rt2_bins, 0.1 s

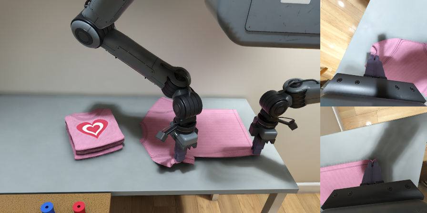R 152 -147 809, 0 0 -100, -100 0 0, 4. L 87 151 841, 0 0 -100, 92 39 0, 3. Base. Camera -527 294 1476, 81 -9 -57, -6 -100 6

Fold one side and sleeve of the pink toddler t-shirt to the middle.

0 130 128 130 128 128 128 251 131 128 133 128 128 123 252 128 128 128
